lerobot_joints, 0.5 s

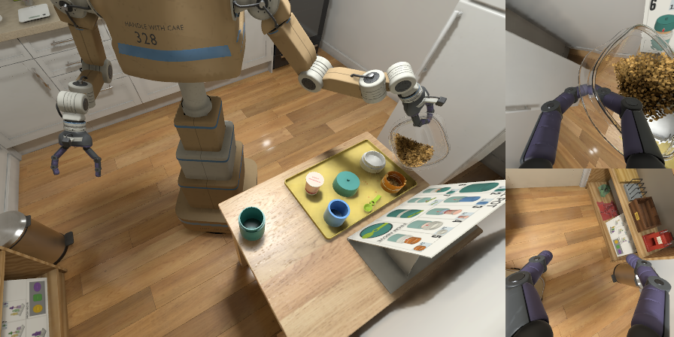R joints -15 20 -7 125 2 -72 88, 379 -338 137, 61 -13 -78, 19 -93 31, 106, tips 0 -62 146, 0 61 147. L joints 1 35 51 82 36 -72 51, 150 855 232, -6 73 -68, 73 -43 -53, 0, tips 0 6 144, 0 -6 146. Torso joints 581. Base. Camera 797 317 805, -57 -6 -82, -8 100 -2
{"right_j1.pos": -14.6, "right_j2.pos": 20.0, "right_j3.pos": -6.7, "right_j4.pos": 125.0, "right_j5.pos": 2.3, "right_j6.pos": -72.2, "right_j7.pos": 88.1, "right_grip.pos": 84, "right_thumb_x.pos": 0.0, "right_thumb_y.pos": -61.8, "right_thumb_z.pos": 146.1, "right_index_x.pos": 0.0, "right_index_y.pos": 61.1, "right_index_z.pos": 146.5, "left_j1.pos": 0.7, "left_j2.pos": 35.1, "left_j3.pos": 51.4, "left_j4.pos": 82.1, "left_j5.pos": 35.7, "left_j6.pos": -72.1, "left_j7.pos": 50.9, "left_grip.pos": 0, "left_thumb_x.pos": 0.0, "left_thumb_y.pos": 5.6, "left_thumb_z.pos": 144.1, "left_index_x.pos": 0.0, "left_index_y.pos": -6.4, "left_index_z.pos": 145.9, "t1.pos": 580.5, "forward.pos": 0.0, "left.pos": 0.0, "turn_left.pos": 0.0}

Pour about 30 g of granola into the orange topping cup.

{"right_j1.pos": -14.5, "right_j2.pos": 19.9, "right_j3.pos": -6.6, "right_j4.pos": 124.9, "right_j5.pos": 2.2, "right_j6.pos": -72.2, "right_j7.pos": 88.0, "right_grip.pos": 84, "right_thumb_x.pos": 0.0, "right_thumb_y.pos": -61.5, "right_thumb_z.pos": 145.5, "right_index_x.pos": 0.0, "right_index_y.pos": 61.2, "right_index_z.pos": 147.0, "left_j1.pos": -2.7, "left_j2.pos": 44.9, "left_j3.pos": 19.4, "left_j4.pos": 71.9, "left_j5.pos": 54.1, "left_j6.pos": -72.7, "left_j7.pos": 57.3, "left_grip.pos": 0, "left_thumb_x.pos": 0.0, "left_thumb_y.pos": -22.6, "left_thumb_z.pos": 124.8, "left_index_x.pos": 0.0, "left_index_y.pos": 36.6, "left_index_z.pos": 109.9, "t1.pos": 580.6, "forward.pos": -0.1, "left.pos": 0.0, "turn_left.pos": 0.0}
